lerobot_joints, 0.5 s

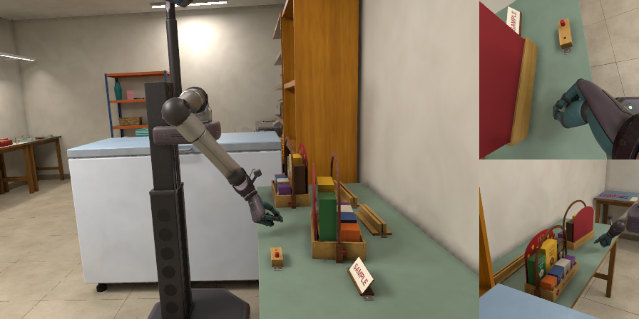R joints 89 97 34 107 -5 -37 36, 413 -256 56, 81 27 -52, -12 -79 -60, 0, tips 14 39 123, 18 50 125, 6 44 69, -10 41 61, -22 40 56. Torso joints 893. Base. Camera 386 -1546 523, -9 98 -17, 100 8 -5
{"j1.pos": 89.3, "j2.pos": 96.5, "j3.pos": 34.2, "j4.pos": 106.7, "j5.pos": -5.0, "j6.pos": -37.3, "j7.pos": 36.3, "grip.pos": 0, "thumb_x.pos": 13.8, "thumb_y.pos": 38.7, "thumb_z.pos": 123.4, "index_x.pos": 18.1, "index_y.pos": 49.5, "index_z.pos": 125.1, "middle_x.pos": 6.5, "middle_y.pos": 43.8, "middle_z.pos": 68.7, "ring_x.pos": -9.7, "ring_y.pos": 40.7, "ring_z.pos": 61.2, "little_x.pos": -21.6, "little_y.pos": 39.9, "little_z.pos": 55.5, "t1.pos": 893.0, "forward.pos": 0.0, "left.pos": 0.0, "turn_left.pos": 0.0}

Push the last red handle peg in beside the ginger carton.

{"j1.pos": 89.5, "j2.pos": 96.3, "j3.pos": 34.1, "j4.pos": 106.1, "j5.pos": -4.6, "j6.pos": -38.3, "j7.pos": 36.5, "grip.pos": 0, "thumb_x.pos": 14.4, "thumb_y.pos": 43.5, "thumb_z.pos": 122.6, "index_x.pos": 18.1, "index_y.pos": 50.6, "index_z.pos": 125.1, "middle_x.pos": 6.5, "middle_y.pos": 43.8, "middle_z.pos": 68.6, "ring_x.pos": -9.7, "ring_y.pos": 41.3, "ring_z.pos": 60.6, "little_x.pos": -20.8, "little_y.pos": 39.9, "little_z.pos": 55.6, "t1.pos": 893.0, "forward.pos": 0.0, "left.pos": 0.1, "turn_left.pos": 0.0}
